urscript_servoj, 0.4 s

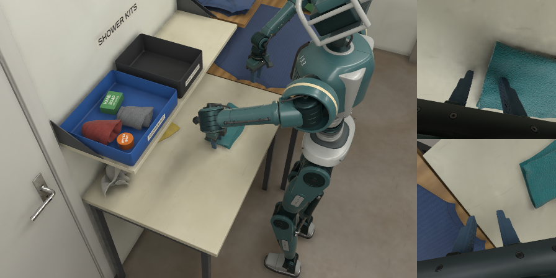R joints 90 56 -124 112 -103 58 -101, 378 -262 902, -1 2 -100, 33 94 2, 34. L joints 76 21 -124 85 -100 46 -108, 419 92 799, -1 -8 -100, 0 -100 8, 44. Torso joints 505. Base. Camera -87 1227 2255, 28 -59 -76, -91 -42 -1
servoj([1.5758, 0.9799, -2.1660, 1.9626, -1.8008, 1.0151, -1.7623]) # right
rq_move(175) # right
servoj([1.3341, 0.3591, -2.1697, 1.4873, -1.7487, 0.8108, -1.8912]) # left
rq_move(154) # left
set_torso([0.505])
set_base([0.000, 0.000, 0.0000])

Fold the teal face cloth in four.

servoj([1.5759, 0.9795, -2.1658, 1.9617, -1.7998, 1.0152, -1.7631]) # right
servoj([1.3239, 0.3532, -2.1704, 1.4727, -1.7496, 0.8062, -1.8952]) # left
